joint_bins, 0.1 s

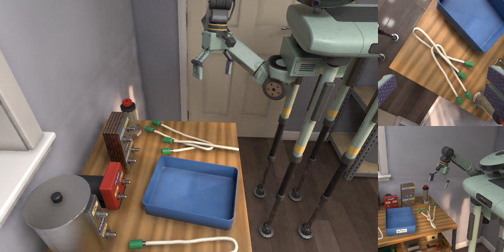R joints 33 112 -43 105 -53 109 -32, 521 196 313, 4 25 -97, 81 56 18, 120. Torso joints 612. Base. Camera 548 997 774, 6 -75 -66, -100 -7 -1

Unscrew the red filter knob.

130 129 125 127 128 126 136 255 128 128 128 128
